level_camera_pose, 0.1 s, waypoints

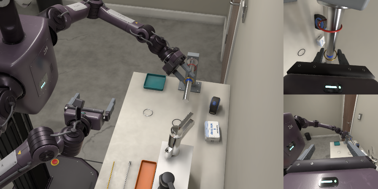R -161 864 812, 22 21 95, 98 -2 -22, 110. L 195 1130 1185, 66 41 -63, 46 -88 -10, 45. Camera 1303, -1 72 69, 100 1 0
R460716453522521595598498478110 L549782546566541437546412490045

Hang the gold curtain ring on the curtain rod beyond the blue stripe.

L550783551566541437546412490039
